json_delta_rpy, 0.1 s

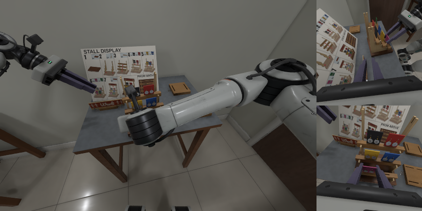R 455 87 889, 69 22 -69, 31 -95 0, 47. L 544 301 972, 15 -69 -70, -98 -22 0, 20. Base. Head 1 44. Camera 152 1 1246, 72 1 -69, 1 -100 0

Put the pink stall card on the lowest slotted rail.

{"right": {"grip": 0.48}}
